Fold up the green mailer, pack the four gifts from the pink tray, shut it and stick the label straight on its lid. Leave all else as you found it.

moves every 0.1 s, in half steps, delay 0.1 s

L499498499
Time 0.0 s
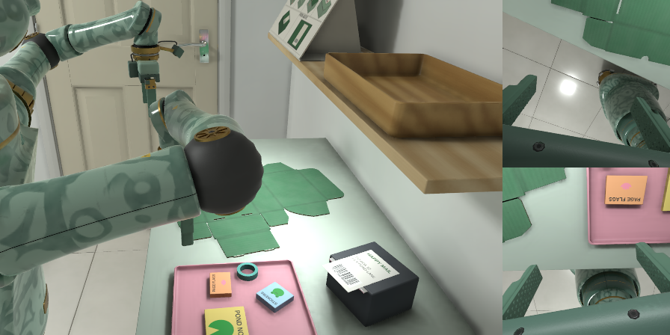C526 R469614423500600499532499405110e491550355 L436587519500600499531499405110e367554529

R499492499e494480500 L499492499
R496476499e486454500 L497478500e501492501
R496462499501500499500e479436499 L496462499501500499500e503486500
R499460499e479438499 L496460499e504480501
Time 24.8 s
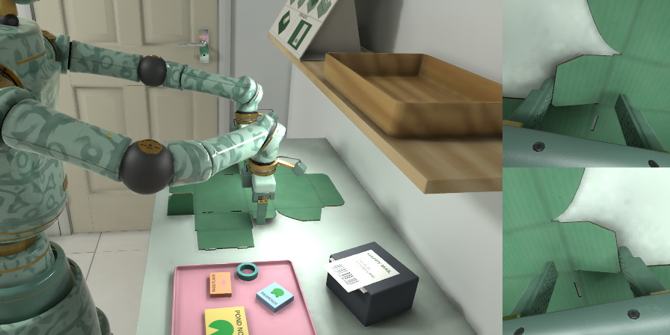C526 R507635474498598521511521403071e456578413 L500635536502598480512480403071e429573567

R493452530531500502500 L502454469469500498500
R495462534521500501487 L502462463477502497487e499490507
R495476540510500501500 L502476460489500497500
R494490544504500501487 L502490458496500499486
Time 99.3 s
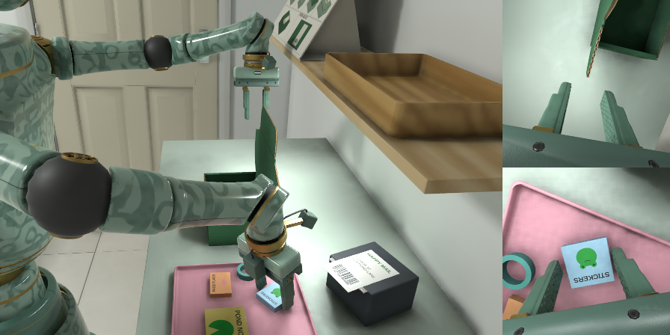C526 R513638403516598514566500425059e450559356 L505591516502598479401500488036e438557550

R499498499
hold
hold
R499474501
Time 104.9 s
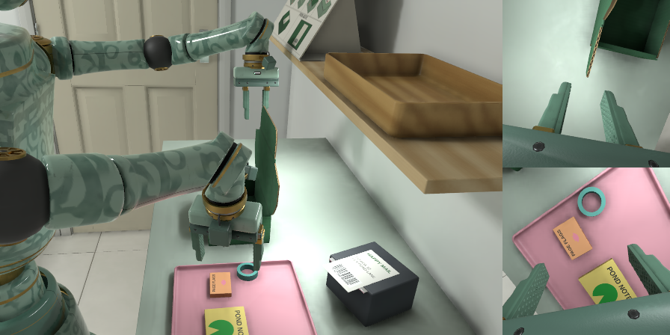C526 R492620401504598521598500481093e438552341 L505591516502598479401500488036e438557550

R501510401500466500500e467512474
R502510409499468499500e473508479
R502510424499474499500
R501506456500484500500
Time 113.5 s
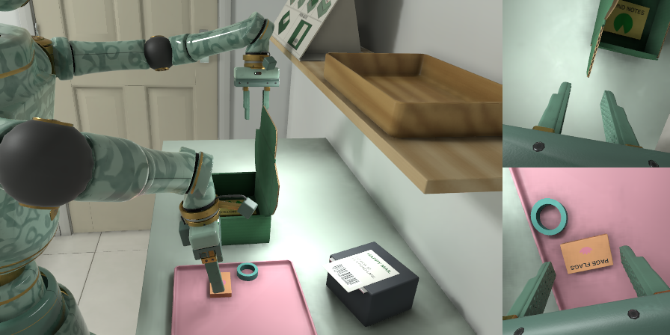C526 R487634410521598501508500400076e446547351 L505591516502598479401500488036e438557550

R500520500
R497508500
hold
hold
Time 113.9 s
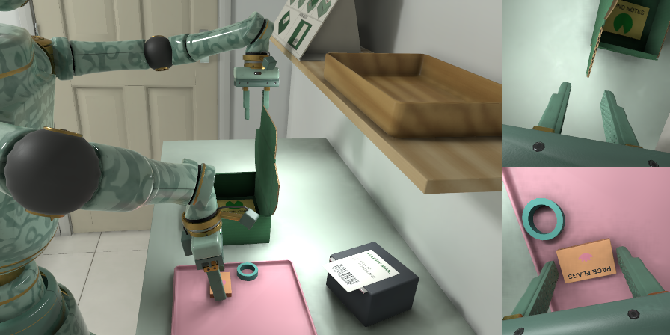C526 R488638410520598501508500400069e447550353 L505591516502598479401500488036e438557550

R500500500501500499488
hold
R500500500500500500500
hold
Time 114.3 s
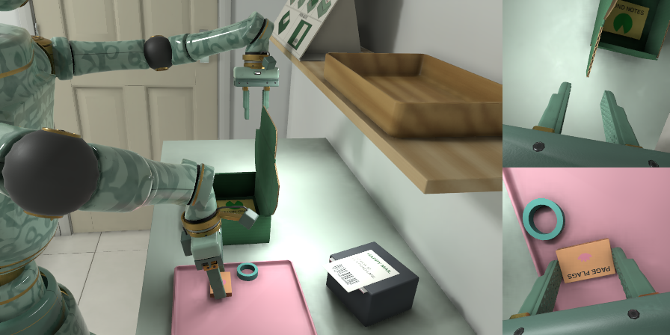C526 R488638410521598502508500400059e447550352 L505591516502598479401500488036e438557550

hold
R499474501
R499448507
R500440525
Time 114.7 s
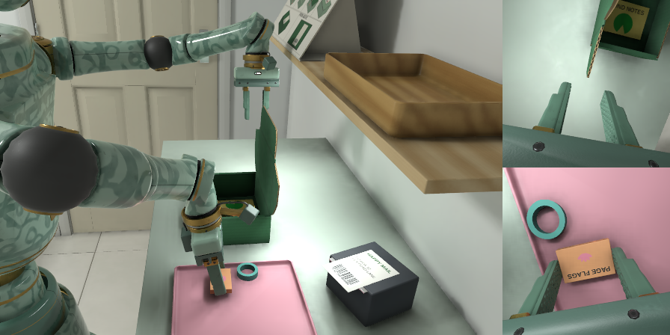C526 R488634411521598502508500400059e447549352 L505591516502598479401500488036e438557550

R503442548500498500500
R507444571
R507448588500498500500
R507460599500496500500
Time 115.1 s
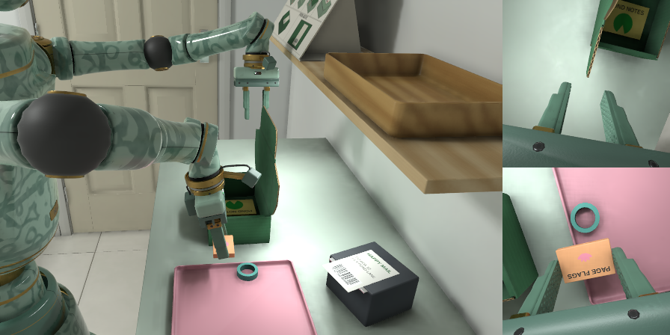C526 R489621423521598502509500400059e449542358 L505591516502598479401500488036e438557550

R509472606e532474593
R510484607
R507490607
R509496609501498499500
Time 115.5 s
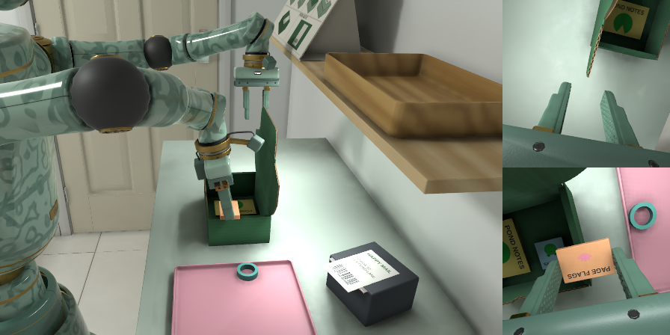C526 R491616446520598502511499401059e456536379 L505591516502598479401500488036e438557550

R510496607
R507496605
R508498597501498499500
R507512576
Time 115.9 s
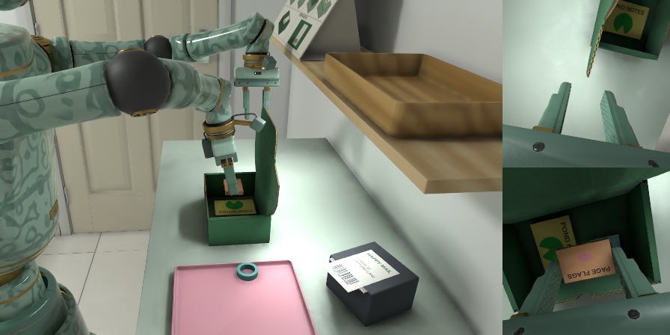C526 R492615470521598502512500401059e459538401 L505591516502598479401500488036e438557550

R505530549
R503558523
R502580507
R501576501
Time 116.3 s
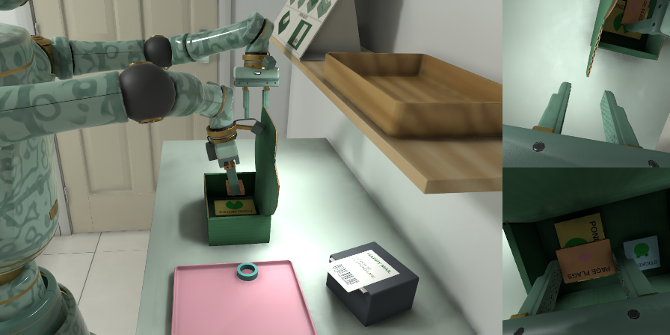C526 R493625480521598502512500401059e458546414 L505591516502598479401500488036e438557550

R500558500500500500512
R499530499
R499508499
hold
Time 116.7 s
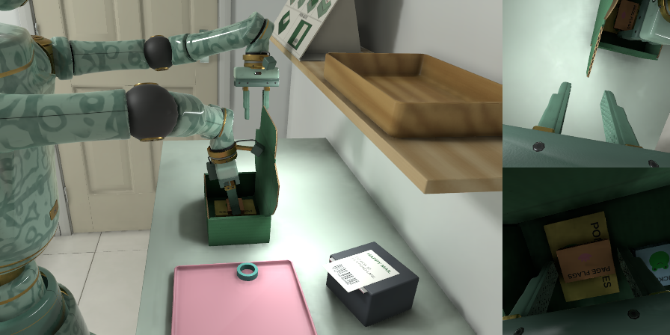C526 R493636480521598502512500401071e459554416 L505591516502598479401500488036e438557550

hold
hold
R493464499
R486430497e498444484
R484418493500498500500
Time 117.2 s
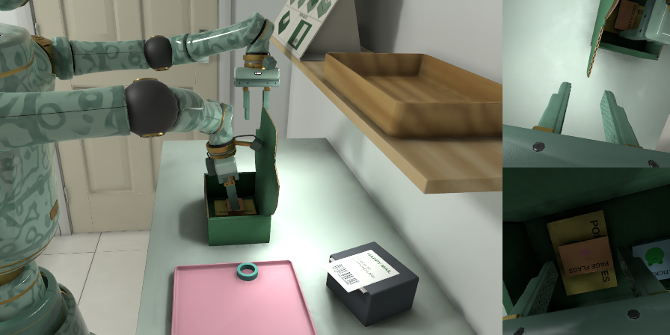C526 R492630480521598502512500401071e459552415 L505591516502598479401500488036e438557550

R486422489500494500500
R494442472500486500500
R499468452500478500497
R505488438499470501500
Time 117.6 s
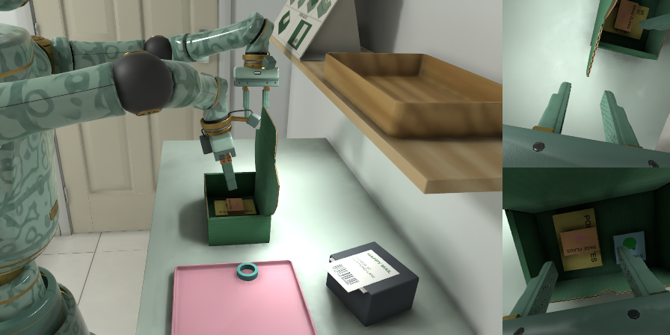C526 R490616475521598504520500402070e459541408 L505591516502598479401500488036e438557550

R508498432499464501500
R509502428500462500500
R507502426500462500500
R507500426499464501500
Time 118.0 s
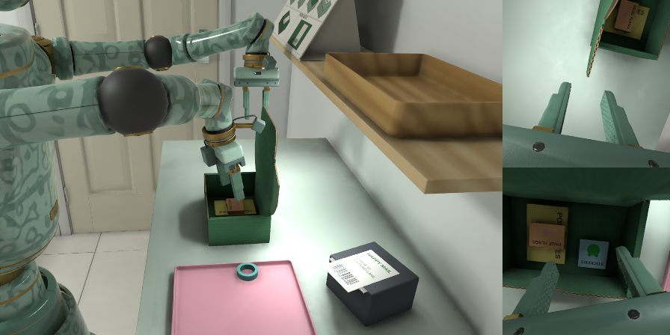C526 R492616460519598510546500411068e459542390 L505591516502598479401500488036e438557550

R509500428499464501497
R507502429499464501500
R507502429500464500500
R507502429500462500500
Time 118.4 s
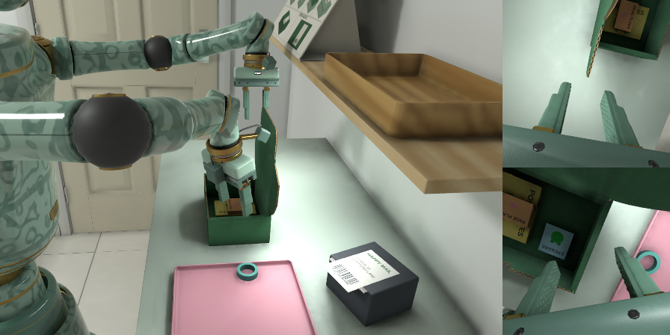C526 R495616444515598514569500428065e457546374 L505591516502598479401500488036e438557550

R508504435499462501500
R508506443499462501500e481512459
R508506446500462500500
R509506450500462500500
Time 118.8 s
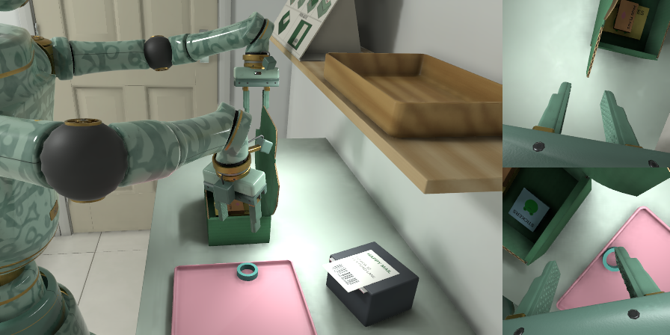C526 R497617430510598518587500451065e452550361 L505591516502598479401500488036e438557550

R508510455500464500500
R509512459500464500500
R509510465499462499500
R509510467499462499500
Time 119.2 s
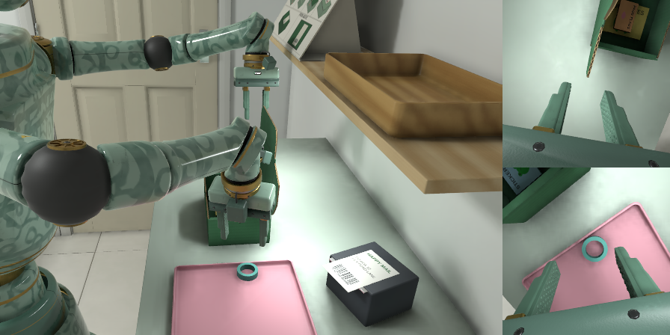C526 R499619420505598521597500478065e449554355 L505591516502598479401500488036e438557550

R509512467500464500500
R509514467500462500500
R508512469500464500500
R504506482500480500500
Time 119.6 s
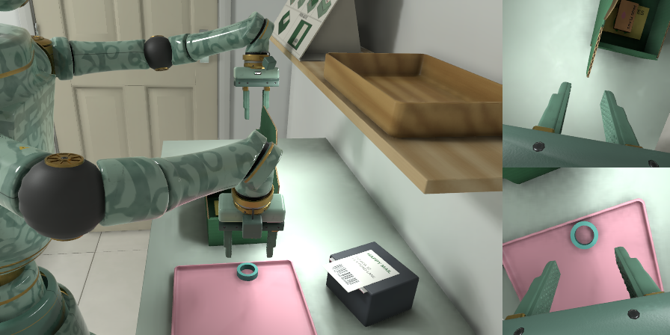C526 R501622413499598521600500507065e448558354 L505591516502598479401500488036e438557550

R501500496499494499500
hold
R499498501500500500500
R499500499
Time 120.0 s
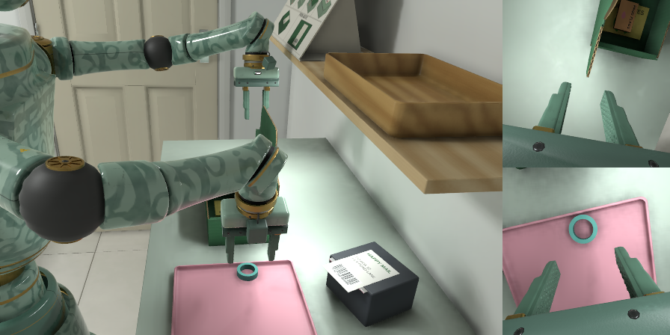C526 R502623411498598521599500513065e448559354 L505591516502598479401500488036e438557550

hold
R497502503500502500500
R496514518500512500500
R495530534500520500500
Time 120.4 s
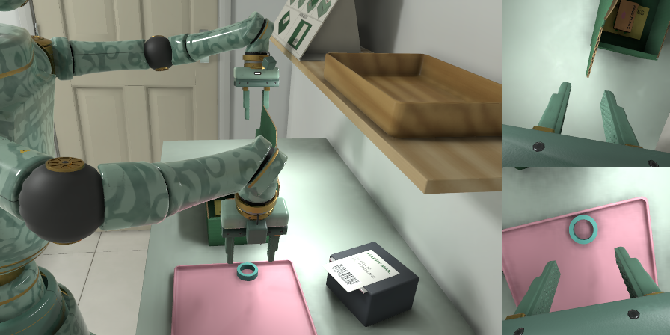C526 R502624412498598521599500511065e448559354 L505591516502598479401500488036e438557550

R493542538500522500500
R493548533500520500500
R497544517500512500500e507514513
R497536506500504500486
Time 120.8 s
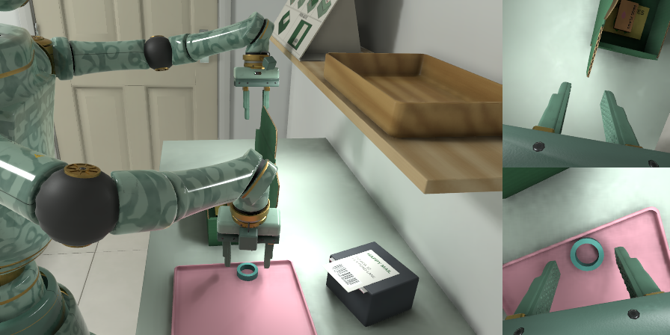C526 R500634419500598521600501496065e450563357 L505591516502598479401500488036e438557550

R500522500
hold
R497500500
R497500500500500500488
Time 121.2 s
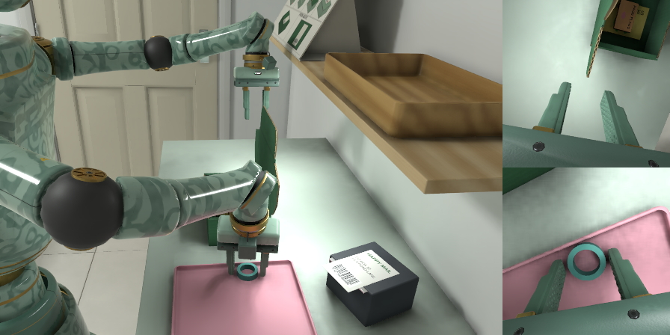C526 R501638419501598521600500495051e451565359 L505591516502598479401500488036e438557550

hold
hold
hold
R499472501499502499497
R497446503499506499500
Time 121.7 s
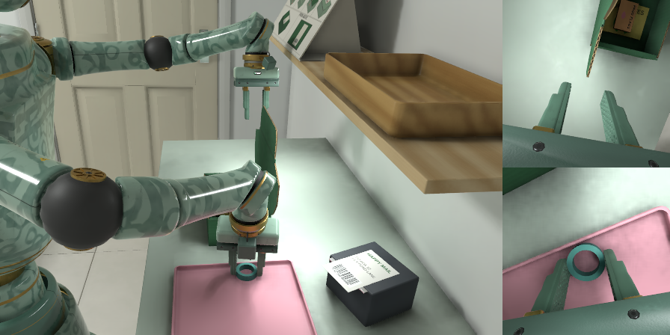C526 R500637419501598521600501495040e451565359 L505591516502598479401500488036e438557550

R497444509500520500500
R496456513500532500500
R496466516500536500500
R495474517500536500500
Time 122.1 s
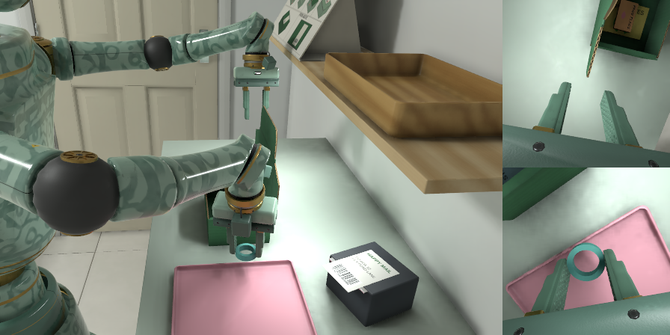C526 R500626422505598520597500477040e451559357 L505591516502598479401500488036e438557550

R493476518500536500500
R495476520500536500500
R496478521500538500500
R496480524500538500500
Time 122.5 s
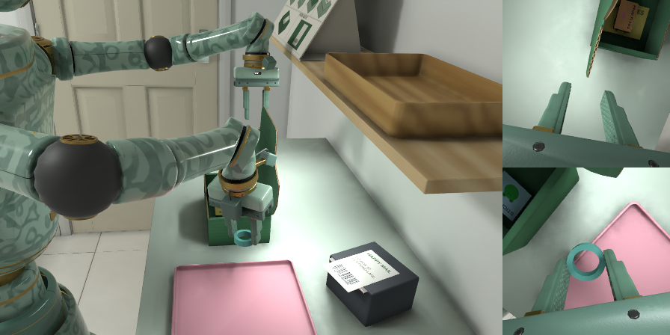C526 R499621426510598518587500451040e451554358 L505591516502598479401500488036e438557550

R498482528501536499500e510472524
R499484535501536499500e512474528
R499486541500536500500
R501490542500538500500
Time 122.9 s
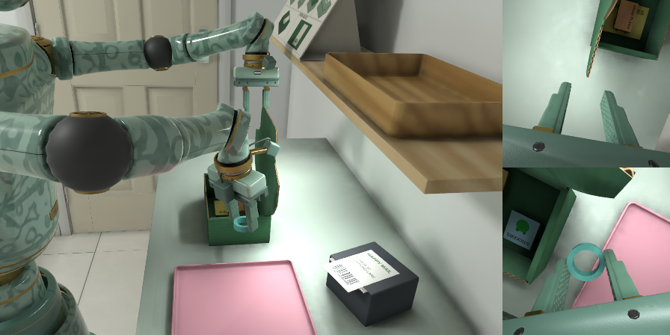C526 R499618433515598514569500428040e453549363 L505591516502598479401500488036e438557550

R502490547500538500500
R502494552500536500500
R504494557501536499500
R502496558501538499500
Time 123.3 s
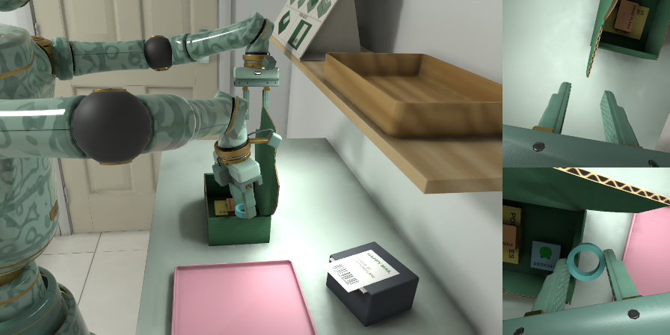C526 R499616444518598509546500411040e457545374 L505591516502598479401500488036e438557550

R502498558500538500500
R504500557500536500500
R505516547501528499500
R506536534501520499500
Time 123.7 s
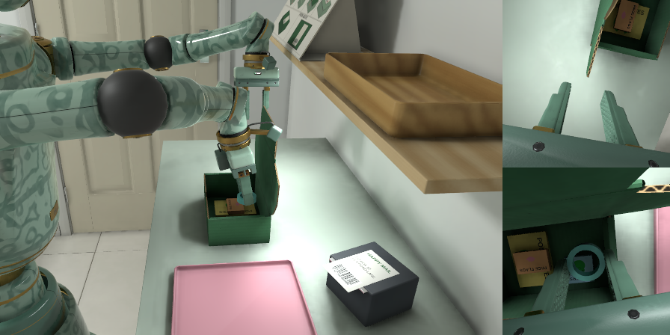C526 R500616457520598504520500402040e460543390 L505591516502598479401500488036e438557550

R507564518501512499500
R510584507
R507580501500500500500
R504558499500500500513e502534513
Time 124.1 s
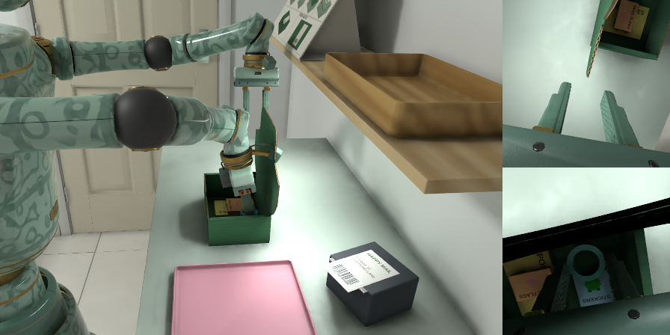C526 R502632460521598502512500401040e461551397 L505591516502598479401500488036e438557550

R501530499
R500508500
hold
hold
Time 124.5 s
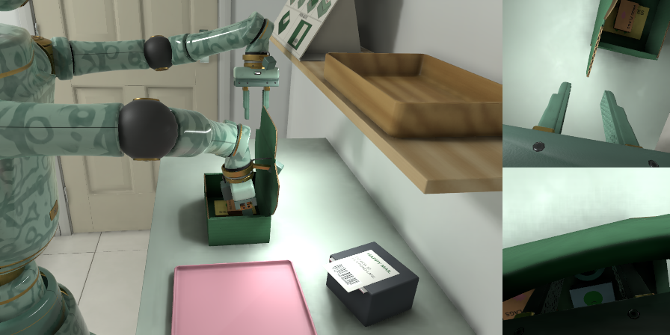C526 R503638460521598502512500401053e461556399 L505591516502598479401500488036e438557550

hold
R490464499
R483430497
R479410496500498500500
R479408493500496500497
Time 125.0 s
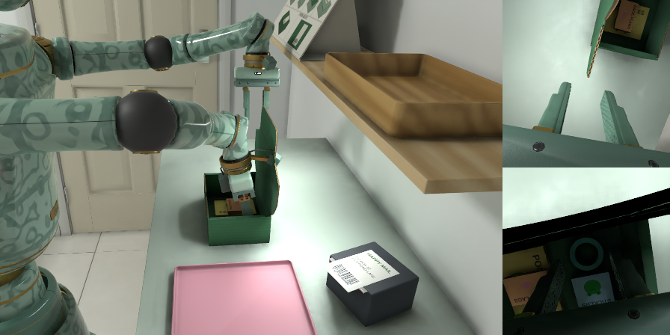C526 R501630460521598503512500401053e461551397 L505591516502598479401500488036e438557550

R486420483500484500500
R495442470499472501500
R504460465499466501500
R505472463500464500497
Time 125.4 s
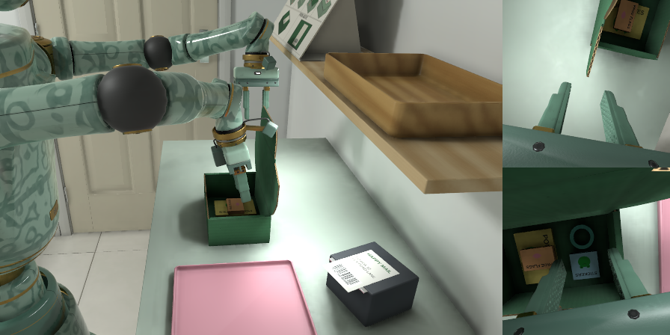C526 R498613456521598505524500403050e459541389 L505591516502598479401500488036e438557550

R507478465500464500500
R507478465499464501500
R508478463499462501500
R508478463500462500496
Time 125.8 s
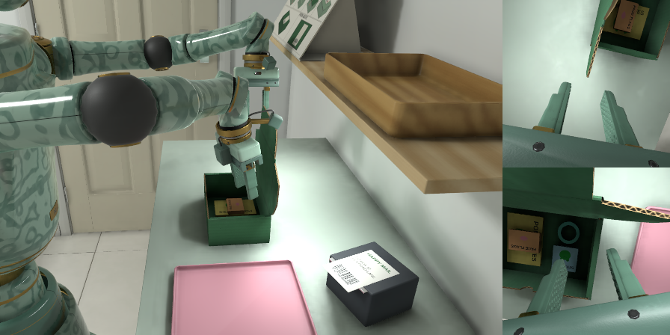C526 R500608448518598510550500413047e458542379 L505591516502598479401500488036e438557550

R507478462500462500500e488500463
R505478463500464500500
R507478465500464500500
R508480463500464500496
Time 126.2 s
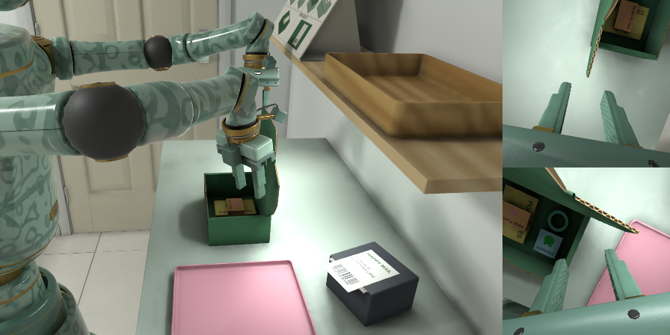C526 R502603440515598515573500431043e455543371 L505591516502598479401500488036e438557550

R508480463500464500500
R507478465500462500500
R507478467500462500500
R509480470499462501497
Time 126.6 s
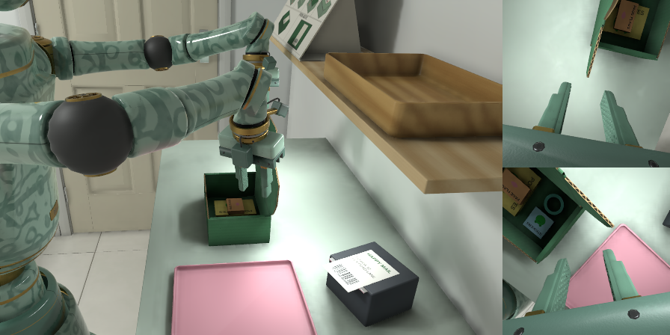C526 R504599432510598519589500455039e453544365 L505591516502598479401500488036e438557550

R512482476497464500500
R517480486499464499500
R521482498500464500500
R527484510500464500500
